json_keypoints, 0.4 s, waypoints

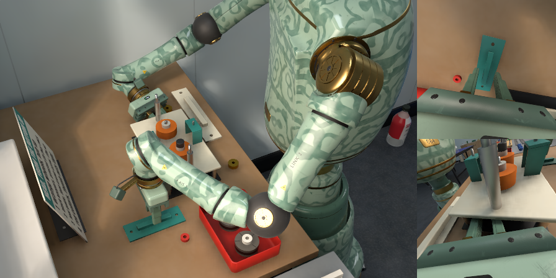R 411 -116 19, -55 76 -35, 81 59 0, 21. L 470 210 47, 0 0 -100, 31 -95 0, 34. Base. Camera 440 1019 1059, -9 -72 -69, -99 13 0
{"right": {"points": [476.7, -207.1, 61.9, 394.3, -128.2, 19.5, 427.1, -104.4, 19.4]}, "left": {"points": [469.5, 209.7, 166.7, 478.2, 184.6, 46.6, 461.4, 235.7, 46.8]}, "base": [0.0, 0.0, 0.000]}

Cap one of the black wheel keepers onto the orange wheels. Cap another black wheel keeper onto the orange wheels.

{"right": {"points": [485.3, -218.3, 66.9, 411.2, -133.3, 24.5, 427.4, -121.6, 24.4]}, "left": {"points": [469.8, 209.5, 166.0, 478.5, 184.4, 45.9, 461.7, 235.5, 46.1]}}
